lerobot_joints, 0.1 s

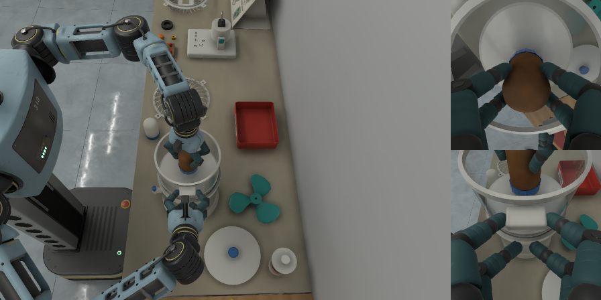R joints 50 55 -41 97 -63 78 -150, 489 -151 282, -1 82 -57, 100 1 0, 39, tips 19 -27 132, 19 28 131, -19 12 128, -19 -12 128. L joints 100 5 -83 71 -83 100 37, 487 -31 311, 0 1 -100, 86 -50 0, 29, tips 20 23 130, 19 -23 130, -19 -25 131, -19 26 131. Torso joints 700. Base. Camera 526 -455 1100, 7 49 -87, 100 -3 7
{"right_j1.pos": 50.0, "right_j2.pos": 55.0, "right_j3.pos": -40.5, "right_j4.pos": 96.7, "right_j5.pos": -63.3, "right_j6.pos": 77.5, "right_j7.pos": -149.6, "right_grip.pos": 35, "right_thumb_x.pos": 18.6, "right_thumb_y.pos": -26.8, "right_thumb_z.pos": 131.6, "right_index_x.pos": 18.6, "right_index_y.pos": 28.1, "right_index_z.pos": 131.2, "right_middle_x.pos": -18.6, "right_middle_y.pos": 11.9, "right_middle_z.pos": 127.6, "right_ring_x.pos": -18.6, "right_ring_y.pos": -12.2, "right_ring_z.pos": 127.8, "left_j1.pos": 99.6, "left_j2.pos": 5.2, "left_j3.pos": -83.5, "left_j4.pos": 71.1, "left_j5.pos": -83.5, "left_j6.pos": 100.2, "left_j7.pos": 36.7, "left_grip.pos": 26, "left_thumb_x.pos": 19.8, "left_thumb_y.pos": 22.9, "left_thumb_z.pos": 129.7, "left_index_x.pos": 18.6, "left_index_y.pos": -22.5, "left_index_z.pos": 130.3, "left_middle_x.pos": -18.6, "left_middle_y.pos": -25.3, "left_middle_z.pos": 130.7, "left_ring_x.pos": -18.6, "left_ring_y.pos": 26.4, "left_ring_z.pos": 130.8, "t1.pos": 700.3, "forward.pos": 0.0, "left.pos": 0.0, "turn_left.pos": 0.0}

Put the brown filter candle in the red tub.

{"right_j1.pos": 49.9, "right_j2.pos": 55.1, "right_j3.pos": -40.5, "right_j4.pos": 96.8, "right_j5.pos": -63.4, "right_j6.pos": 77.4, "right_j7.pos": -149.6, "right_grip.pos": 21, "right_thumb_x.pos": 18.6, "right_thumb_y.pos": -20.8, "right_thumb_z.pos": 130.6, "right_index_x.pos": 19.6, "right_index_y.pos": 18.1, "right_index_z.pos": 129.2, "right_middle_x.pos": -18.6, "right_middle_y.pos": 18.9, "right_middle_z.pos": 129.6, "right_ring_x.pos": -18.6, "right_ring_y.pos": -19.2, "right_ring_z.pos": 129.8, "left_j1.pos": 105.3, "left_j2.pos": 2.9, "left_j3.pos": -81.4, "left_j4.pos": 66.0, "left_j5.pos": -80.8, "left_j6.pos": 104.8, "left_j7.pos": 34.0, "left_grip.pos": 13, "left_thumb_x.pos": 17.8, "left_thumb_y.pos": 0.9, "left_thumb_z.pos": 121.7, "left_index_x.pos": 20.6, "left_index_y.pos": 13.5, "left_index_z.pos": 112.3, "left_middle_x.pos": -16.6, "left_middle_y.pos": 12.7, "left_middle_z.pos": 111.7, "left_ring_x.pos": -16.6, "left_ring_y.pos": -12.6, "left_ring_z.pos": 111.9, "t1.pos": 700.7, "forward.pos": 0.0, "left.pos": 0.0, "turn_left.pos": 0.0}
